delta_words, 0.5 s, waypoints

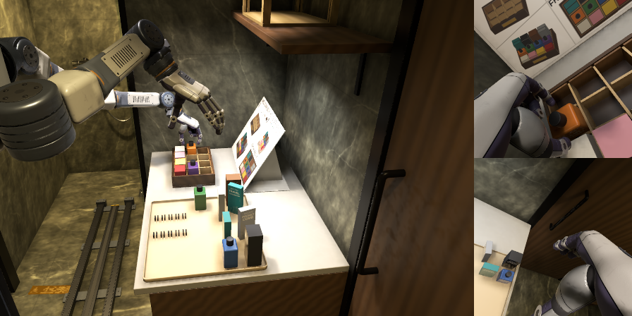R -96 326 785, 0 100 0, 100 0 -8, 96, tips 15 -12 123, 21 106 124, 4 106 125, -13 107 122, -28 104 102. L -197 672 1426, -2 100 0, -98 -2 -18, 35, tips 15 -12 124, 15 -79 126, 7 -44 73, -10 -41 64, -22 -40 56. Base. Camera 772, 1 47 88, 100 -1 0

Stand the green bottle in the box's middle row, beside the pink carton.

R left 1 tipaway 0 L right 15 up 45 near 83 tipaway 0 close 3t500497500i500500500m500500501r500501502l501500503 B500500500
